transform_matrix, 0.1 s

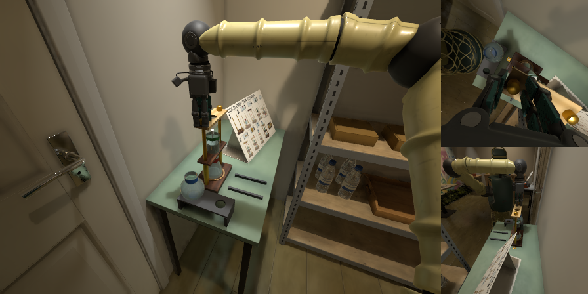R 701 27 1025, 1 0 -100, 98 -20 1, 38. Head -3 33. Camera 139 -5 1274, 84 -4 -54, -5 -100 0
matrix: 0.197 0.980 0.007 0.701 0.980 -0.197 0.002 0.027 0.004 0.006 -1.000 1.025; gripper: 0.038
head: -0.052 0.576

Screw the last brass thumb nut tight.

matrix: -0.271 0.963 0.007 0.700 0.963 0.271 -0.003 0.027 -0.004 0.006 -1.000 1.025
